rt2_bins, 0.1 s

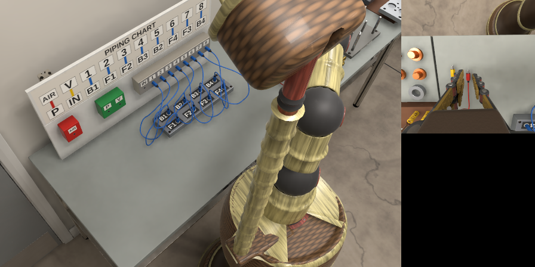R 462 -420 63, 0 0 -100, -27 96 -1, 23. Base. Camera -272 497 1287, 48 -30 -83, -50 -87 2

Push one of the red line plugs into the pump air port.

0 132 129 124 128 128 126 211 128 128 128
